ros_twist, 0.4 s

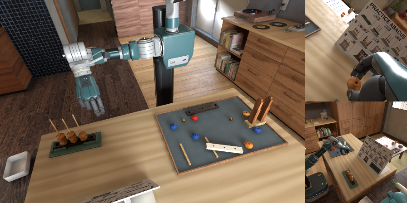R 440 -471 1011, 2 1 -100, 100 9 2, 25, tips 15 28 124, 23 67 125, 6 69 125, -10 40 63, -21 39 57. Base. Camera 980 -398 1444, -74 20 -64, 30 95 -6

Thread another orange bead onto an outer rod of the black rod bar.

twist: {linear: {x: -0.076, y: -0.207, z: 0.028}, angular: {x: 0.00, y: -0.01, z: -0.30}}
gripper: {position: 0.011}
thumb: {thumb_x: -0.003, thumb_y: -0.019, thumb_z: 0.004}
index: {index_x: 0.002, index_y: 0.005, index_z: 0.003}
middle: {middle_x: 0.000, middle_y: 0.006, middle_z: 0.001}
ring: {ring_x: 0.000, ring_y: 0.002, ring_z: -0.008}
little: {little_x: 0.000, little_y: 0.003, little_z: -0.008}
cmd_vel: {linear: {x: 0.000, y: 0.000}, angular: {z: 0.000}}
